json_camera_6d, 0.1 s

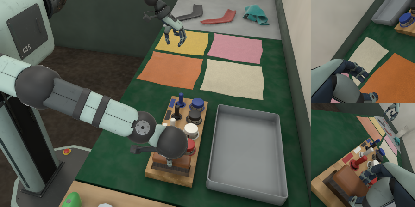R 46 153 749, 0 76 65, 26 -63 73, 32, tips 13 17 105, 20 61 106, 5 61 105, -8 36 46. L 77 -254 1099, 0 75 66, -96 -18 20, 34, tips 13 -16 105, 20 -63 105, 5 -62 105, -8 -34 55. Base. Camera 681, -1 -75 -66
{"right": {"position": [0.046, 0.153, 0.749], "rotation": [-0.964, -0.171, 0.202, 0.265, -0.628, 0.732], "gripper": 0.032, "thumb": [0.013, 0.017, 0.105], "index": [0.020, 0.061, 0.106], "middle": [0.005, 0.061, 0.105], "ring": [-0.008, 0.036, 0.046]}, "left": {"position": [0.077, -0.254, 1.099], "rotation": [-0.268, 0.636, -0.724, -0.963, -0.176, 0.202], "gripper": 0.034, "thumb": [0.013, -0.016, 0.105], "index": [0.020, -0.063, 0.105], "middle": [0.005, -0.062, 0.105], "ring": [-0.008, -0.034, 0.055]}, "base": [0.000, 0.000, 0.000]}

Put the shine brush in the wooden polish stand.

{"right": {"position": [0.046, 0.154, 0.750], "rotation": [-0.964, -0.170, 0.205, 0.266, -0.627, 0.732], "gripper": 0.017, "thumb": [0.015, 0.038, 0.099], "index": [0.019, 0.050, 0.102], "middle": [0.005, 0.052, 0.102], "ring": [-0.008, 0.036, 0.046]}, "left": {"position": [0.077, -0.254, 1.099], "rotation": [-0.268, 0.636, -0.724, -0.963, -0.176, 0.202], "gripper": 0.034, "thumb": [0.012, -0.016, 0.105], "index": [0.020, -0.062, 0.105], "middle": [0.005, -0.062, 0.105], "ring": [-0.008, -0.034, 0.056]}, "base": [0.000, 0.000, 0.000]}
